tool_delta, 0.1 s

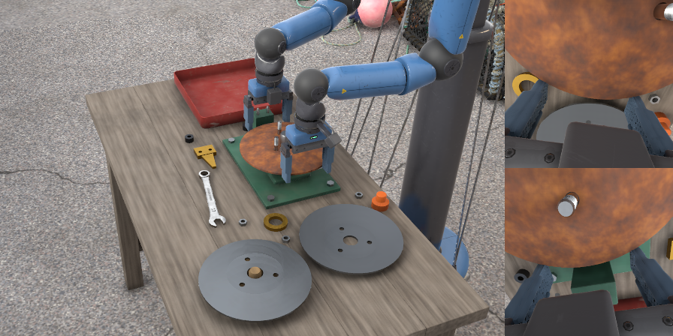R 45 903 1460, -1 100 2, -93 0 -37, 94. L 132 903 1242, 1 100 -1, 93 0 37, 94. Base. Camera 994, 0 58 81, 100 -1 0

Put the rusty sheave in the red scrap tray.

R510500499500502500499 L510500500500502500500 B500500500
